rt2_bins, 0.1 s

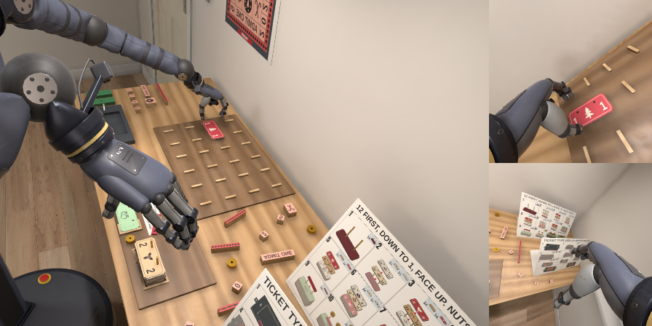R 572 -214 466, 0 0 -100, 100 0 0, 96, tips 15 -12 123, 21 106 124, 4 106 125, -13 107 122, -28 104 102. L 461 668 75, 3 1 -100, -82 -57 -3, 60, tips 15 -9 124, 24 -84 125, 6 -84 125, -10 -40 66, -21 -39 59. Base. Camera 730 -555 882, -8 77 -64, 98 18 10

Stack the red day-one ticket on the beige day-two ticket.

0 128 128 128 128 128 128 0 128 128 128 128 128 128 128 128 128 128 128 128 128 128 128 128 128 122 128 128 128 95 128 128 128 128 128 128 128 128 128 128 128 128 128 128 128 128 128 128
